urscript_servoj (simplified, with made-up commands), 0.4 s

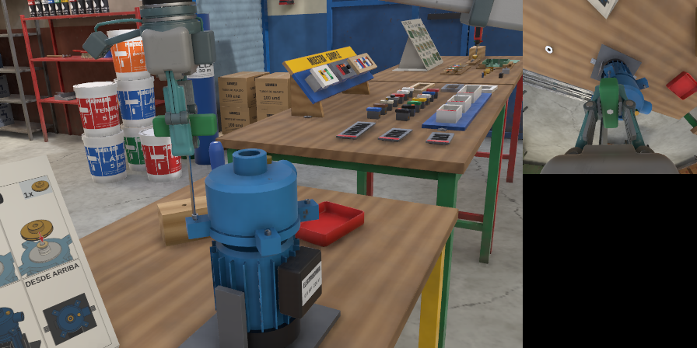R joints -15 101 209 209 -1 -102 170, 877 223 306, -1 -2 -100, 43 -90 1, 20. Torso joints 613. Base. Camera 490 680 451, 50 -81 -31, -86 -51 -5
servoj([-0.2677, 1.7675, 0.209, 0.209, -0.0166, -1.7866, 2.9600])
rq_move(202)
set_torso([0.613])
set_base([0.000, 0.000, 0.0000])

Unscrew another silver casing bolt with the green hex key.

servoj([-0.2677, 1.7623, 0.209, 0.209, -0.0164, -1.7823, 2.9594])
rq_move(226)
set_base([0.000, 0.000, -0.0001])
